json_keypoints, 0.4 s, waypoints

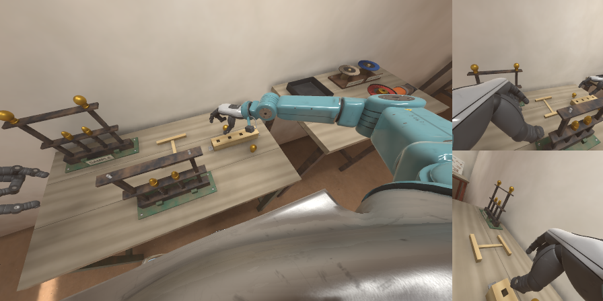R 534 -145 161, 13 38 -91, 78 53 34, 39, tips 16 10 125, 15 84 126, 6 44 74. L 375 332 308, 0 -71 -70, -100 0 0, 37, tips 15 -11 124, 15 -83 126, 6 -44 74. Base. Head -21 57. Camera 125 -24 634, 51 -19 -84, -35 -94 0
{"right": {"points": [518.1, -191.0, 271.0, 511.3, -160.5, 151.5, 557.2, -129.7, 171.2], "thumb": [15.7, 10.0, 124.6], "index": [15.5, 83.5, 125.7], "middle": [6.3, 43.8, 74.0]}, "left": {"points": [375.2, 417.2, 392.2, 347.0, 332.1, 307.5, 403.9, 332.0, 307.7], "thumb": [15.2, -11.2, 124.0], "index": [14.5, -82.6, 125.5], "middle": [6.3, -43.7, 74.1]}, "base": [0.0, 0.0, 0.000], "head": [-0.359, 0.998]}

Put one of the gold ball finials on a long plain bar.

{"right": {"points": [556.5, -250.9, 215.8, 547.4, -197.6, 104.7, 604.5, -193.4, 117.6], "thumb": [15.7, 10.3, 124.6], "index": [15.9, 83.6, 125.7], "middle": [6.4, 43.8, 74.1]}, "left": {"points": [375.2, 417.0, 392.0, 346.9, 331.9, 307.4, 403.5, 331.8, 307.5], "thumb": [14.5, -11.3, 124.0], "index": [14.6, -82.5, 125.1], "middle": [6.3, -43.4, 73.8]}, "base": [-0.1, 0.1, 0.000], "head": [-0.357, 0.998]}
